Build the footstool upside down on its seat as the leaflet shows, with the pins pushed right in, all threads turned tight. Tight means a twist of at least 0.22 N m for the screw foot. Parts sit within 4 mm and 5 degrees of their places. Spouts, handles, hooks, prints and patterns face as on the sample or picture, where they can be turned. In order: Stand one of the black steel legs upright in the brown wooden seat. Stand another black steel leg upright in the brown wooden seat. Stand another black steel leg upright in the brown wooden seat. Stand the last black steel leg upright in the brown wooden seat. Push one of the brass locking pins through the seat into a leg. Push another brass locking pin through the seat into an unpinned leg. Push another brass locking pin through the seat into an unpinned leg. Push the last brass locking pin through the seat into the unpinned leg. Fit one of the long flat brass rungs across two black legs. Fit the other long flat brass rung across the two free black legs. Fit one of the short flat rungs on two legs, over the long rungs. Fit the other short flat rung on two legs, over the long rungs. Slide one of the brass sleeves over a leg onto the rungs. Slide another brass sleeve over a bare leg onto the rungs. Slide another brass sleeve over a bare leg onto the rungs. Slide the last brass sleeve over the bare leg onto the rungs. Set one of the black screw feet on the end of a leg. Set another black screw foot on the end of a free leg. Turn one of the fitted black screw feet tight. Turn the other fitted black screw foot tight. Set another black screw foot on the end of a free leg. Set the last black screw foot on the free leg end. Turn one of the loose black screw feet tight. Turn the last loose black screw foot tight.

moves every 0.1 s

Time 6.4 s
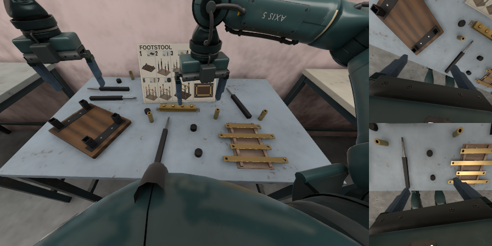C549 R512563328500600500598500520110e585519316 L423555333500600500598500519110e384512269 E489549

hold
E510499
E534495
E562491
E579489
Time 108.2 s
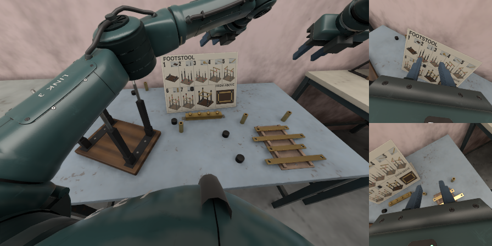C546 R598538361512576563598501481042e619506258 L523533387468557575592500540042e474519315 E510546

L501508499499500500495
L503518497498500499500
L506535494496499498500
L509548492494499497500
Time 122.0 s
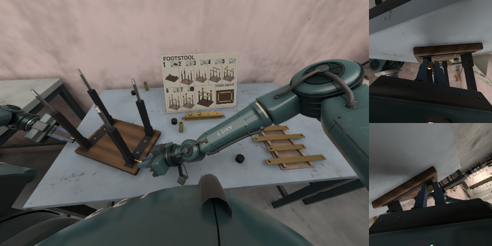C546 R460609304416554510469469410016e564533303 L383610332583554490531469590016e375549280 E510546

R501500501500500500500
hold
R500500500
hold
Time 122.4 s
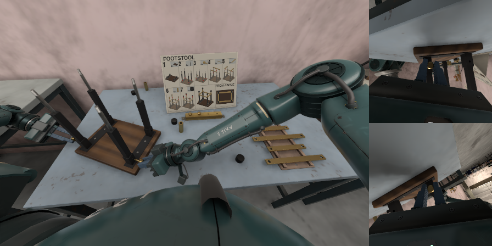C546 R460609305416554510469469410016e565533303 L383610332583554490531469590016e375549280 E510546

R498500501500500499500 L503500499
R496500503 L505500498500500499500
R494500503500499499500 L506499497
R493500503 L505500497
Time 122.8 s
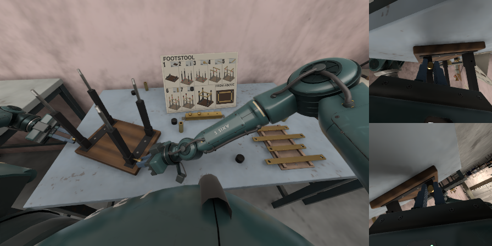C546 R459609305417555509469469410016e563532303 L385610331584554490531469590016e374548279 E510546

R493500503 L507500498
R492500503 L508500498
R491500503 L509500497
R490500504500501500500 L510500497
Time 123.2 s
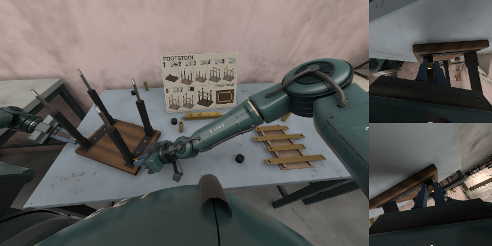C546 R456609306417555508470469410016e560533303 L388610330584554490531469590016e373547276 E510546

R492500503 L507500498
L504500499
hold
hold
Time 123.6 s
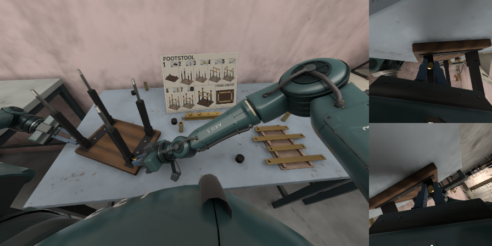C546 R455609307417555509470469410016e559533303 L389610330584554490530469590016e372546274 E510546

R494500502 L505500498
R491500503 L509500497
R488500504500501500500 L511500497
R489500504 L511500497
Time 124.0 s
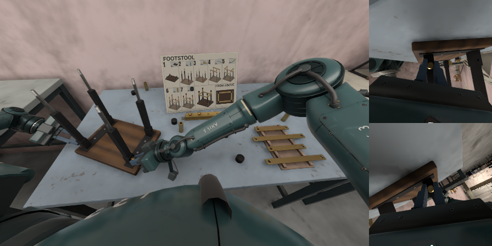C546 R452609307417556509469469410016e556533303 L391610329583555491530469590016e371545273 E510546

R491500503 L510500497
R492500503 L510500497499502498500
R495500502 L507500498
R498500501 L504500499
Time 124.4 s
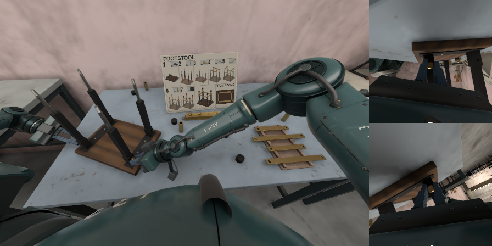C546 R452609307417556509469469410016e556532303 L391610329583555491530469590016e371545272 E510546

L503500499
hold
hold
R498500500500501501515 L503500499500501499515
hold
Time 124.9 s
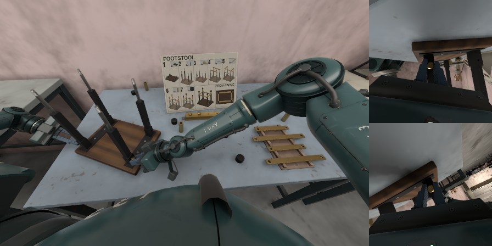C546 R452609307417556509469469410016e556533303 L391610329584554490531469590017e372546273 E510546

R499500500500500500500
hold
hold
hold
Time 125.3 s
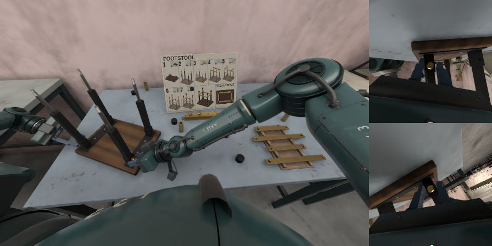C546 R452609307417555509469469410031e556533303 L392610329584553489531469590031e372546273 E510546

R507496499 L493496501
R514491500499501500507 L486489502500500501507
R525487505495507500500 L482476507502499504500
R533486510489514499500 L483463512504499507500
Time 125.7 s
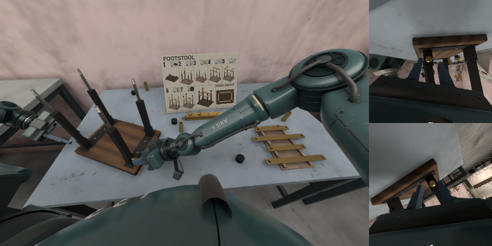C546 R457606308418556511466466412038e561529302 L387605330583555490532469590038e372545273 E510546

R536489518482522499500 L490452517507500511500
R534493524477529499500 L500446521509501515500
R533496528476533501500 L506443522510501518500
R532496528477534502500 L507442522511501519500
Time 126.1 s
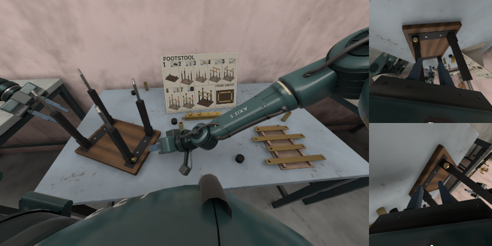C546 R473602318426562526435442451038e570520300 L386580339567574499540465585038e370540268 E510546

R532496527478534504500 L508442521511501520500
R532496527478534505500 L509442520512501521500
R533496527479534507500 L511442518512502522500
R535496526481535508500 L513442517513503522500e507486516
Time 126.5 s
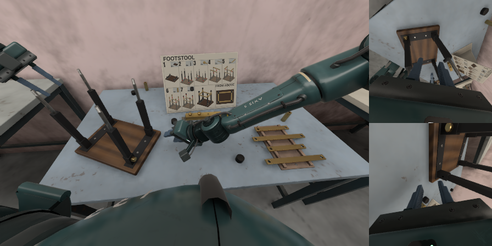C546 R487601329436566540430429506038e576516297 L390556347542590512553465577038e371537270 E510546

R537496525482535509500 L516442515513503524500e508482518
R538495524483535510500e520495491 L521444514513503525500e511478521
R540494523483536511500 L531451514512503525500
R543495522484536512500 L541459515512503523500
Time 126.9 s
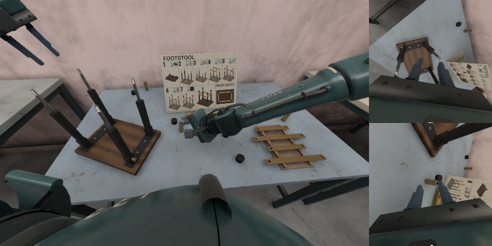C546 R503598339450569552457428555038e585514293 L400534353509595529567473569038e375528279 E510546

R546494521485536512500 L551469515511503519500
R549494519485535513500 L556479515509502516500
R551493518486536513500e532504483 L559487514508502513500
R555494517486536513500e536513481 L561492513508501511500
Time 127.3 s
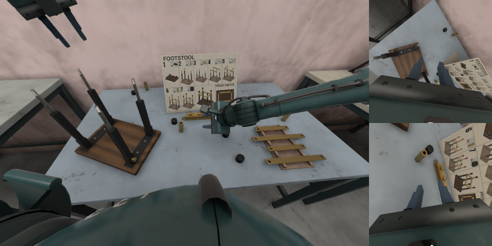C546 R524596347465573559506439579038e597515287 L423525359489590542574479564038e384520291 E510546

R560494514487536513500e538515477 L563496513507501510500e531475525
R563493512488536513500 L563498513506501509500e535471522
R565492510489536514500 L562497513507501509500e540469520
R566491510491537514500 L562498513507501509500e545474521
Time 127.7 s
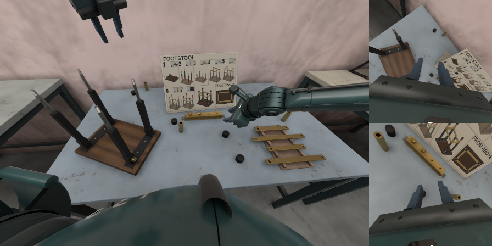C546 R550593351481578560557459572038e611519277 L449524364478583550577484561038e399509300 E510546

R567492510492537513500 L563498513506501509500e551472518
R565492510494537513500e522513477 L563497512506501509500e556473515
R566491511496538513500e520516478 L562496512506501509500e560479513
R567492510497538513500e515511481 L562497512506501510500e564488513
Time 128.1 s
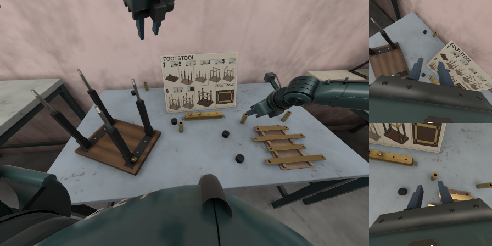C546 R578589356497581559592479533038e621523267 L475523369468575557580489559038e422498307 E510546

R566491510499538513500e510505485 L562499512506501510500e568493510
R563491510500537512500e507503488 L562501512506501509500e570498506
R556492508501533511500e505503492 L562507511506501509500e570506503
R546494507502527509500e503502495 L560516510505500508500e569514500
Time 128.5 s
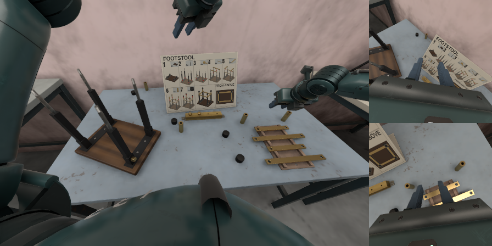C546 R602586359512582556599497484038e624525261 L501525373458565563581496558038e451497310 E510546

R532496505502518505500 L553530508503500507500e562522500
R519497503501511503500 L545541507502499505500e553528499
R508498502501505501500 L534552504e538532503
L524559502499499500500e525533505
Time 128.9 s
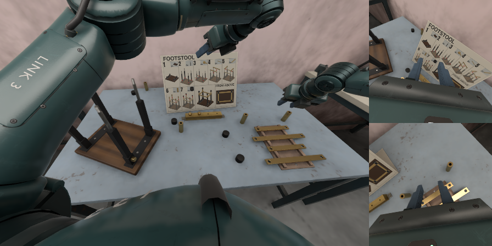C546 R610585360516582555595501470038e624525261 L518543376453561564580499560038e473508310 E510546

R500500500 L514564499498498499500e515532507
L509565498497498498500e509531507
L506566497497498498500e505536508
L505566498497498497500
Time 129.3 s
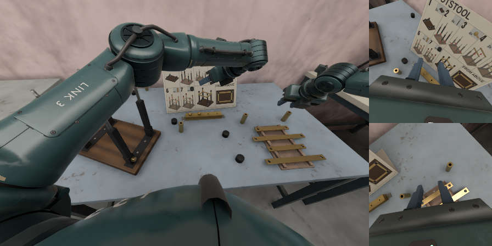C546 R610585360516582555595501470038e625525261 L522566375453565560579500562038e479522313 E510546

L505566497497498497500
L504565497497498497500
L505562497497498498500
L504556498497498498500e513532493
